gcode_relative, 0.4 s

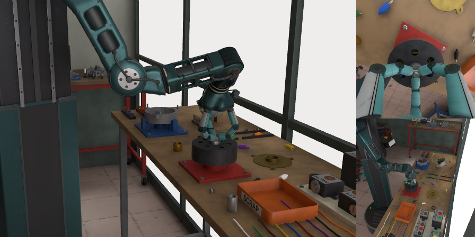R 221 387 94, 0 1 -100, 90 -43 -1, 14, tips 0 -15 135, 13 8 136, -14 8 136. Base. Camera 1032 -524 480, -70 66 -26, 68 73 2

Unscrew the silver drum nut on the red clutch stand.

G91 G1 X0.0 Y0.0 Z0.0 A-0.2 B-0.2 C0.2 S12.6
M100 (thumb) 0.0 -17.5 13.1
M100 (index) 24.5 13.5 23.6
M100 (middle) -24.5 14.5 23.6
